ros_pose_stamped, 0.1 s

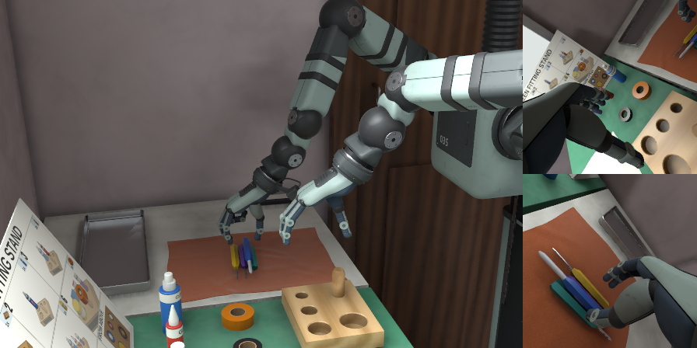R 542 -87 55, 1 -2 -100, 100 -9 1, 45, tips 12 10 105, 20 68 106, 5 68 105, -8 34 55. L 469 195 186, 0 0 -100, -99 17 0, 81, tips 13 10 103, 18 -89 104, 3 -89 105, -11 -90 102. Base. Camera 740 1089 639, -19 -92 -35, -98 21 -2
right_pose: {position: {x: 0.5423, y: -0.0873, z: 0.0551}, orientation: {x: 0.737, y: 0.676, z: -0.003, w: 0.008}}
right_gripper: {position: 0.0447}
right_thumb: {thumb_x: 0.0123, thumb_y: 0.0104, thumb_z: 0.1046}
right_index: {index_x: 0.0202, index_y: 0.0678, index_z: 0.1056}
right_middle: {middle_x: 0.0054, middle_y: 0.0675, middle_z: 0.1054}
right_ring: {ring_x: -0.0085, ring_y: 0.0342, ring_z: 0.0550}
left_pose: {position: {x: 0.4688, y: 0.1945, z: 0.1861}, orientation: {x: -0.646, y: 0.763, z: 0.003, w: 0.000}}
left_gripper: {position: 0.0806}
left_thumb: {thumb_x: 0.0126, thumb_y: 0.0103, thumb_z: 0.1033}
left_index: {index_x: 0.0177, index_y: -0.0890, index_z: 0.1043}
left_middle: {middle_x: 0.0034, middle_y: -0.0895, middle_z: 0.1053}
left_ring: {ring_x: -0.0106, ring_y: -0.0901, ring_z: 0.1021}
base: {forward: 0.0000, left: 0.0000, turn_left: 0.000}

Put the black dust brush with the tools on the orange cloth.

right_pose: {position: {x: 0.5303, y: -0.1214, z: 0.0716}, orientation: {x: 0.798, y: 0.602, z: -0.001, w: 0.012}}
right_gripper: {position: 0.0445}
right_thumb: {thumb_x: 0.0122, thumb_y: 0.0106, thumb_z: 0.1046}
right_index: {index_x: 0.0202, index_y: 0.0677, index_z: 0.1056}
right_middle: {middle_x: 0.0054, middle_y: 0.0676, middle_z: 0.1054}
right_ring: {ring_x: -0.0085, ring_y: 0.0342, ring_z: 0.0546}
left_pose: {position: {x: 0.4683, y: 0.1944, z: 0.1863}, orientation: {x: -0.646, y: 0.763, z: 0.003, w: 0.001}}
